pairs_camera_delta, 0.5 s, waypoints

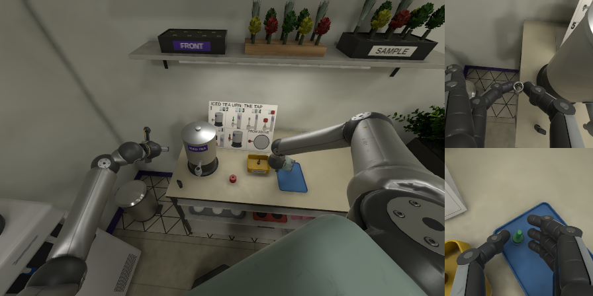R 359 82 911, 49 10 87, 80 34 -49, 26, tips 0 -22 145, 23 21 147, 0 21 147, -23 21 147. L -302 0 770, 5 -7 100, 100 5 -5, 10, tips 0 14 144, 23 -87 141, 0 -14 146, -23 -87 141. Base. Head -25 47. Camera 782, 0 -68 -73

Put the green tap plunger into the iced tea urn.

R: position x=+1 y=+2 z=+2 rotation rx=+0.4 ry=-0.1 rz=+0.0 grip=-2 thumb thumb_x=+0 thumb_y=+3 thumb_z=+0 index index_x=+0 index_y=+0 index_z=+0 middle middle_x=+0 middle_y=-3 middle_z=-1 ring ring_x=+0 ring_y=+1 ring_z=+0 | L: position x=+0 y=+0 z=+0 rotation rx=+0.1 ry=+0.1 rz=-0.1 grip=-10 thumb thumb_x=+0 thumb_y=-6 thumb_z=-2 index index_x=+0 index_y=-2 index_z=-1 middle middle_x=+0 middle_y=+10 middle_z=-4 ring ring_x=+0 ring_y=-1 ring_z=+0 | base forward=+0 left=+0 turn_left=+0.0
